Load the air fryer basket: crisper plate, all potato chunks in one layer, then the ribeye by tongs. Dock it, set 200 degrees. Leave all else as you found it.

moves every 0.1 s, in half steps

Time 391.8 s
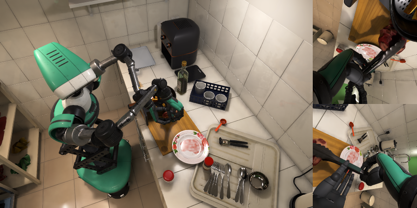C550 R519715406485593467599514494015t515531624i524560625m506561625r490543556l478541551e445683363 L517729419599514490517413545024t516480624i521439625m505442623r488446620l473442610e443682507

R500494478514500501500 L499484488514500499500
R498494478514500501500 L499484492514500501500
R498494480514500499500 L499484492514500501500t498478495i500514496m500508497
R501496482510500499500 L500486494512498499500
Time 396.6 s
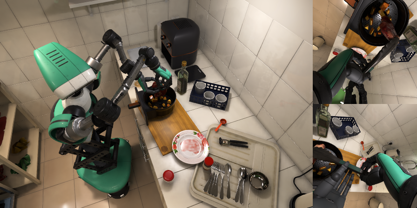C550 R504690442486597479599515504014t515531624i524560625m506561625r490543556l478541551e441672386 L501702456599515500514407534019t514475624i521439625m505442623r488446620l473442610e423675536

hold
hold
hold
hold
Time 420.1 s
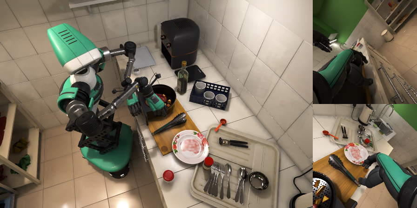C550 R502723424510599509567500426038t515520624i524573625m507573625r490540566l478539559e420685378 L457767454529588463486542589050t515496624i523432624m504430623r486431620l469427612e442724577

Li500513496m501512495r502512496l503512499
L500500500i499513495m501512494r501512495l504512498
Li498512494m500511493r501512494l504511498
Li498512494m500511493r501511494l504511497
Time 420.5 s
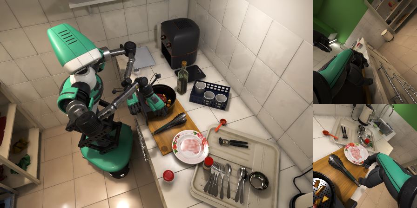C550 R502723424510599509567500426038t515520624i524573625m507573625r490540566l478539559e420685378 L457767454529588463486542589034t515496624i522448618m505446615r488447614l474443611e442724577

Li498511493m500510492r502511493l504511496
Li498511493m500509492r502510492l504511495
Li499510492m500509491r501509492l504510495
Li499510491m500508491r501509491l504510494
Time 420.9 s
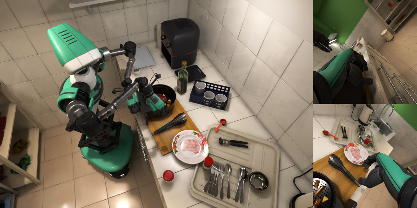C550 R502723423510599509567500426038t515520624i524573625m507573625r490540566l478539559e420685377 L457767453529588463486542590022t515496624i520460610m505457606r490459605l478455606e442724577

Li500509491m500507491r501508491l504509494
Li500508490m500507490r501507491l504509493
Li499507491m500506490r501507490l504507494
Li499502495m500505490r501506490l503504496
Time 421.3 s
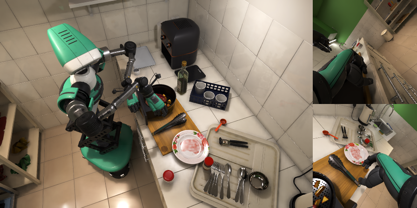C550 R502723424510599509567500426038t515520624i524573625m507573625r490540566l478539559e420685378 L457767453529588463486542590010t515496624i520473597m505468592r491470593l481467598e442724577

Li499498498m501505490r501505490
Lt500499500m501503491r501504491
Li500498498m500501493r500502492
Li500499497m500499495r500501494
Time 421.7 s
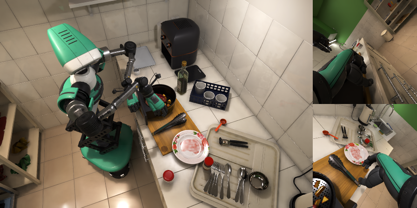C550 R502723424510599509567500426038t515520624i524573625m507573625r490540566l478539559e420685378 L457767453529588463486542590010t515496624i519471594m506472580r492476581l481468597e442724577

L500494502500500498500i500499497m500498497r500500495
L500488502504502494500i500500496m500498496r500499496
L500482500505502490500i500500496r500499496
L500476500505502488500
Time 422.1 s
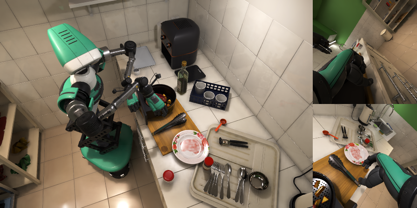C550 R502723424510599509567500426038t515520624i524573625m507573625r490540566l478539559e420685378 L458766454532588464489541591010t515495624i519471589m506470576r492475577l481468597e443722577

L500470500507504487500i500499496m500498496r500499495
L500468502509504485500i500499496
L503458512509504485500i500499496m500498497
L508452527t500501500i500499496
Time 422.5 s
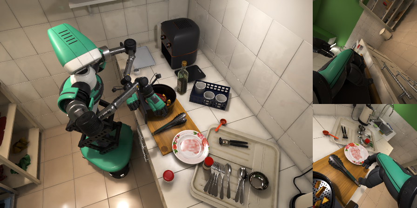C550 R502723424510599509567500426038t515520624i524573625m507573625r490540566l478539559e420685378 L459761454536587466494538592011t515495624i519470584m506468577r493474580l481467598e443716577

L513452535i501500496e482448524
L509458533505500490500i501500496e481454520
L504468522e487466513
Le496480500
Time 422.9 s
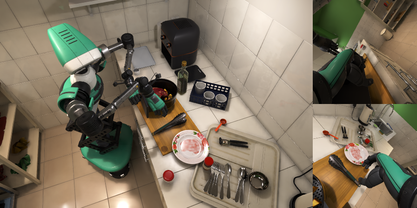C550 R502723424510599509567500426038t515520624i524573625m507573625r490540566l478539559e420685378 L461754461536586465494539592012t515496624i520469579m506468577r493474580l481467598e439709583

L498492502
hold
L498492502509500487500
L496490502511500485500
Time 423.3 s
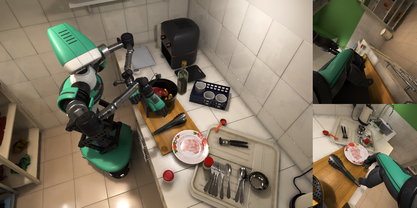C550 R502723424510599509567500426038t515520624i524573625m507573625r490540566l478539559e420685377 L461754461536587465494539592012t515496624i520469579m506468577r493474580l481467598e438709583

L496490500511500485500
L496490500509500485500
hold
L498492502507500487500
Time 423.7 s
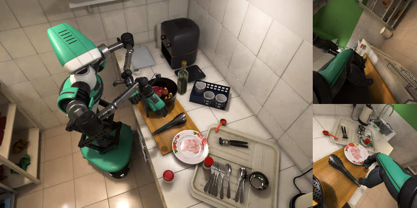C550 R502723424510599509567500426038t515520624i524573625m507573625r490540566l478539559e420685378 L461753461539586467495537593012t515496624i520469579m506468577r493474580l481467598e439708583

hold
hold
L496492500
R495496510500496500500t500495500i500505500m499506500 L493492513509504489500
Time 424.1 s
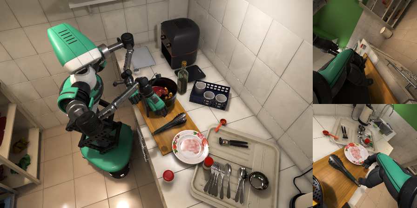C550 R502723424510599509567500426038t515520624i524573625m507573625r490540566l478539559e420685378 L461754461540586468495537593012t515496624i520469579m506468577r493474580l481467598e439709583

R492492527500488498500t500492500i500508500m499509500 L487488535511512489500
R491488539500484498500e502498504 L484486549511516491500e461448539
R491486541502484498500e505494508 L482486550509516491500e459444533
R491488539502484500500e502496504 L481488544509516491500e460438523
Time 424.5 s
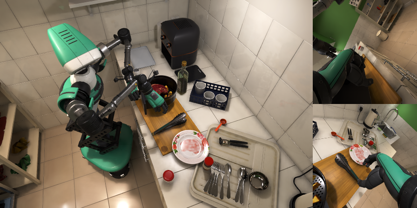C550 R501721430510599510574500433054t515513624i524581625m506581626r490540566l478539559e421684379 L459753469537587466504535594012t515496624i520469579m506468577r493474580l481467598e432701589

R493488535500484498500e505494508 L485486541509514491500e459430517
R493490535500484498500e505494508 L487486541509514491500e457444519
R491488539502484498500 L487484543509514491500
R489488543502482500500 L486484545509516491500
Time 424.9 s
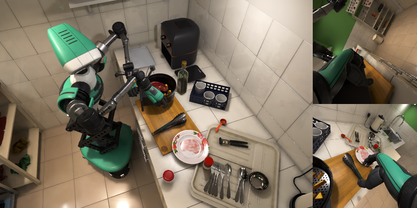C550 R500719437510599511580499440054t515512624i524581625m506582626r490540566l478539559e422683380 L456752476534587464513534593012t515496624i520469579m506468577r493474580l481467598e424692594

R492488545502480500500 L486482547507516491500e460570551
R492486547502480498500 L488482553507516489500e456570548
R489484561502474498500 L485484569507518489500e436550547
R484478578502466496500 L480482582507520489500e419534547
